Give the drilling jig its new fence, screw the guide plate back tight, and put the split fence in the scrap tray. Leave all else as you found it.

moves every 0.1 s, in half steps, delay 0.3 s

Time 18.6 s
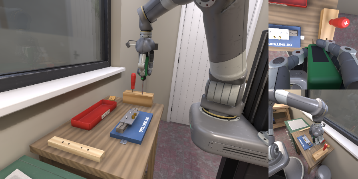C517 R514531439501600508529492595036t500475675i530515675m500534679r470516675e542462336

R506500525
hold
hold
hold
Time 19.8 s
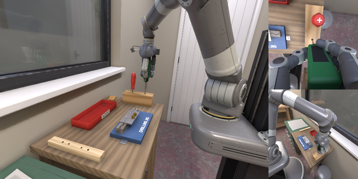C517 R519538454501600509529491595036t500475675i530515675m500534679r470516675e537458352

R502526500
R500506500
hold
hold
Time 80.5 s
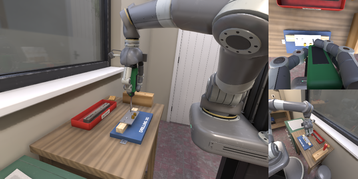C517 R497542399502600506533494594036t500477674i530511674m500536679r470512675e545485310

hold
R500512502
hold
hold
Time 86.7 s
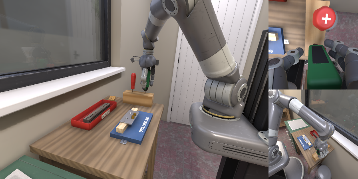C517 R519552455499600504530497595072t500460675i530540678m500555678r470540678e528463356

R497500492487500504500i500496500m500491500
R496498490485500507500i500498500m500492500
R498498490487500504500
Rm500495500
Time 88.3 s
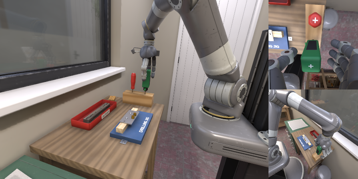C517 R519536456499600501531500595088t500443676i530555678m500555678r470555678e533458359

R549440441517500513500
R560452435519500517500
R559466439517500517500
R544476452512500512500
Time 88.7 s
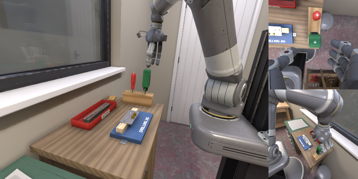C517 R525516450493599508532495595089t500443676i530555678m500555678r470555678e539457350

R525488471505500507500
R510496490
hold
hold
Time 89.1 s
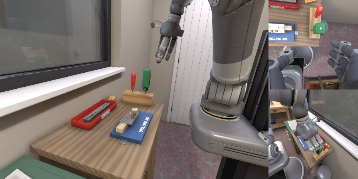C517 R536509438481596520533487593089t500443676i530555678m500555678r470555678e546464329

hold
hold
hold
hold
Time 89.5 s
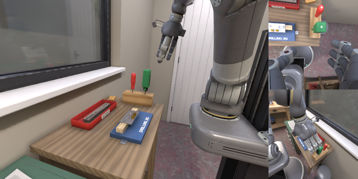C517 R537509438481596520533487594089t500443676i530555678m500555678r470555678e547465328

hold
hold
hold
hold
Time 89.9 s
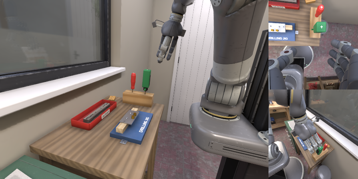C517 R537509438481596520533487594089t500443676i530555678m500555678r470555678e547464328

hold
hold
hold
hold
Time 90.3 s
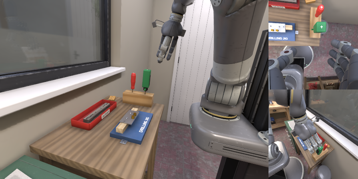C517 R537509438481596520533487594089t500443676i530555678m500555678r470555678e547464328

done
